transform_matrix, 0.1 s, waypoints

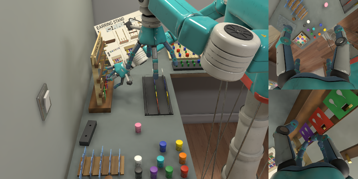R 619 -376 100, 77 -14 -62, 61 -12 78, 72, tips 0 -58 123, 1 0 118, 0 28 123, -30 0 123. L 457 120 428, 0 0 -100, 1 -100 0, 126, tips 0 73 123, 73 0 123, 0 -73 123, -73 0 123. Base. Camera 559 861 812, -5 -84 -54, -100 8 -3
right matrix: 0.182 0.608 0.773 0.619 0.983 -0.122 -0.136 -0.376 0.012 0.785 -0.620 0.100; gripper: 0.072; thumb: 0.000 -0.058 0.123; index: 0.001 0.000 0.118; middle: 0.000 0.028 0.123; ring: -0.030 0.000 0.123
left matrix: 1.000 0.014 -0.002 0.457 0.014 -1.000 0.000 0.120 -0.002 0.000 -1.000 0.428; gripper: 0.126; thumb: 0.000 0.073 0.123; index: 0.073 0.000 0.123; middle: 0.000 -0.073 0.123; ring: -0.073 0.000 0.123
base: 0.000 0.000 0.000

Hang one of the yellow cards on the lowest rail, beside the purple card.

right matrix: 0.179 0.620 0.764 0.580 0.984 -0.124 -0.130 -0.372 0.014 0.775 -0.632 0.110; thumb: 0.000 -0.057 0.123; index: 0.001 0.000 0.119; middle: 0.000 0.028 0.124
left matrix: 1.000 0.000 -0.001 0.457 0.000 -1.000 0.000 0.120 -0.001 0.000 -1.000 0.428
base: 0.000 0.000 0.001
